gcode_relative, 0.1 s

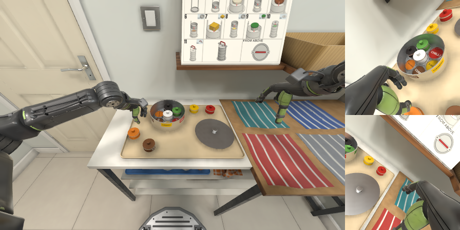R 435 -361 1000, 0 0 -100, 100 0 0, 96, tips 15 -12 123, 23 106 124, 6 106 125, -10 40 66, -21 39 60. L 502 154 889, -1 1 -100, -96 27 1, 34, tips 15 -22 124, 24 -72 126, 6 -71 126, -10 -40 66, -22 -39 60. Base. Head 0 43. Camera 104 -1 1282, 73 0 -68, 0 -100 0

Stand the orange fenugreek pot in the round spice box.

T2 G91 G1 X-6.3 Y9.0 Z0.6 A-0.2 B-0.1 C-1.7 S34.2
